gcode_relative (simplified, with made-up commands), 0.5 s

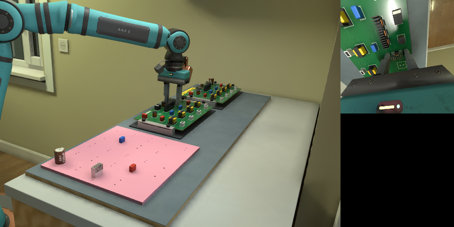R 628 426 54, 0 0 -100, -99 14 0, 38. Camera 975 -674 409, -29 90 -33, 95 32 5

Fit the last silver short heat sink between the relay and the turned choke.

G91 G1 X-0.3 Y-2.8 Z27.5 A0.0 B0.0 C-0.5 S37.7
